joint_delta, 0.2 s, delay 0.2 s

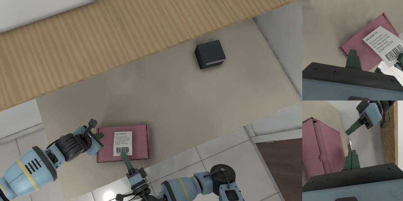R joints 62 14 -89 118 -40 -82 -8, 428 69 166, 94 32 -14, 16 -4 99, 0. L joints 129 40 -124 105 95 -42 4, 527 156 147, 20 -31 -93, -84 -55 0, 0. Torso joints 438. Base. Camera 415 -33 1069, 24 -5 -97, -19 -98 1

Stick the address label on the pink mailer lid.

R500497499498500499499501 L500501500500500500500500 B500500500
